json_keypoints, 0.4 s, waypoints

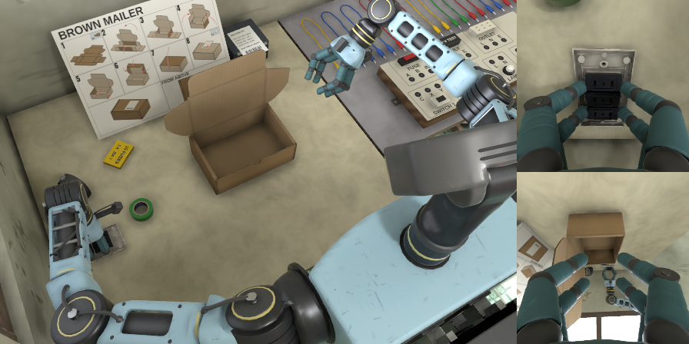R 561 -206 198, -3 68 -73, -100 -1 3, 34, tips 18 -25 131, 19 25 131, -19 25 131, -19 -26 131. L 508 428 22, 0 0 -100, -100 1 0, 37, tips 18 27 130, 19 -26 130, -19 -27 130, -19 27 130. Base. Camera -45 335 1098, 43 -27 -86, -48 -88 3
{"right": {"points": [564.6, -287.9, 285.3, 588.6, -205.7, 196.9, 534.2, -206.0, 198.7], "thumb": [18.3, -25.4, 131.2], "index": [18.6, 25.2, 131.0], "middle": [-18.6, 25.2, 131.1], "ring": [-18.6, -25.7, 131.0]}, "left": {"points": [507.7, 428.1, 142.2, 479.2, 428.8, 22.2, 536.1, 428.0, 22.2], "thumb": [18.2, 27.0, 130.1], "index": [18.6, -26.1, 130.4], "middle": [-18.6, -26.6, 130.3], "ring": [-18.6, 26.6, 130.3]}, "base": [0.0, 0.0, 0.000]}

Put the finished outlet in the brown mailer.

{"right": {"points": [564.7, -287.8, 285.3, 588.7, -205.7, 196.8, 534.3, -206.0, 198.6], "thumb": [18.3, -25.5, 131.2], "index": [18.6, 25.3, 130.9], "middle": [-18.6, 25.3, 131.0], "ring": [-18.6, -26.0, 131.0]}, "left": {"points": [507.7, 427.1, 182.4, 486.6, 427.7, 62.4, 528.6, 427.1, 62.4], "thumb": [18.2, 11.3, 125.3], "index": [18.6, -0.2, 120.9], "middle": [-18.6, 0.4, 120.3], "ring": [-18.6, -0.3, 120.3]}}
